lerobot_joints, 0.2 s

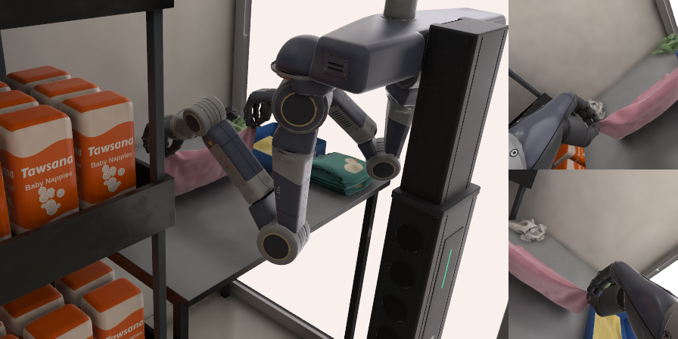R joints 20 19 -61 125 -16 -87 34, 450 -49 987, 34 4 -94, 93 9 34, 0, tips 17 45 121, 20 59 125, 5 57 124, -13 54 121, -28 55 109. L joints 32 6 -12 130 23 -81 -18, 451 248 986, 35 -4 -94, -93 10 -35, 0, tips 16 -44 122, 21 -58 125, 4 -57 124, -13 -53 122, -28 -55 109. Torso joints 593. Base. Camera -556 1014 1560, 61 -66 -44, -71 -70 6
{"right_j1.pos": 20.4, "right_j2.pos": 19.4, "right_j3.pos": -60.7, "right_j4.pos": 124.8, "right_j5.pos": -16.4, "right_j6.pos": -87.4, "right_j7.pos": 34.1, "right_grip.pos": 0, "right_thumb_x.pos": 17.0, "right_thumb_y.pos": 45.4, "right_thumb_z.pos": 121.0, "right_index_x.pos": 20.3, "right_index_y.pos": 58.8, "right_index_z.pos": 124.7, "right_middle_x.pos": 4.6, "right_middle_y.pos": 57.0, "right_middle_z.pos": 124.1, "right_ring_x.pos": -12.7, "right_ring_y.pos": 53.8, "right_ring_z.pos": 121.4, "right_little_x.pos": -28.0, "right_little_y.pos": 55.4, "right_little_z.pos": 109.5, "left_j1.pos": 32.0, "left_j2.pos": 5.9, "left_j3.pos": -12.0, "left_j4.pos": 129.8, "left_j5.pos": 23.0, "left_j6.pos": -81.3, "left_j7.pos": -17.5, "left_grip.pos": 0, "left_thumb_x.pos": 16.0, "left_thumb_y.pos": -44.2, "left_thumb_z.pos": 121.6, "left_index_x.pos": 21.2, "left_index_y.pos": -58.1, "left_index_z.pos": 124.7, "left_middle_x.pos": 3.9, "left_middle_y.pos": -57.4, "left_middle_z.pos": 124.5, "left_ring_x.pos": -12.7, "left_ring_y.pos": -53.0, "left_ring_z.pos": 121.9, "left_little_x.pos": -27.7, "left_little_y.pos": -55.4, "left_little_z.pos": 109.0, "t1.pos": 593.5, "forward.pos": 0.0, "left.pos": 0.0, "turn_left.pos": 0.0}

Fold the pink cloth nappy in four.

{"right_j1.pos": 22.3, "right_j2.pos": 13.8, "right_j3.pos": -63.1, "right_j4.pos": 126.1, "right_j5.pos": -19.7, "right_j6.pos": -86.4, "right_j7.pos": 32.3, "right_grip.pos": 0, "right_thumb_x.pos": 17.7, "right_thumb_y.pos": 56.1, "right_thumb_z.pos": 116.6, "right_index_x.pos": 20.0, "right_index_y.pos": 47.6, "right_index_z.pos": 120.7, "right_middle_x.pos": 4.7, "right_middle_y.pos": 53.4, "right_middle_z.pos": 122.4, "right_ring_x.pos": -12.7, "right_ring_y.pos": 54.4, "right_ring_z.pos": 121.4, "right_little_x.pos": -27.9, "right_little_y.pos": 55.4, "right_little_z.pos": 109.5, "left_j1.pos": 32.9, "left_j2.pos": 1.5, "left_j3.pos": -11.2, "left_j4.pos": 131.2, "left_j5.pos": 23.2, "left_j6.pos": -81.0, "left_j7.pos": -20.2, "left_grip.pos": 0, "left_thumb_x.pos": 16.6, "left_thumb_y.pos": -53.8, "left_thumb_z.pos": 117.1, "left_index_x.pos": 20.6, "left_index_y.pos": -49.1, "left_index_z.pos": 121.5, "left_middle_x.pos": 4.1, "left_middle_y.pos": -52.9, "left_middle_z.pos": 122.5, "left_ring_x.pos": -12.7, "left_ring_y.pos": -53.0, "left_ring_z.pos": 121.9, "left_little_x.pos": -27.7, "left_little_y.pos": -55.4, "left_little_z.pos": 109.0, "t1.pos": 593.5, "forward.pos": 0.0, "left.pos": 0.0, "turn_left.pos": 0.0}
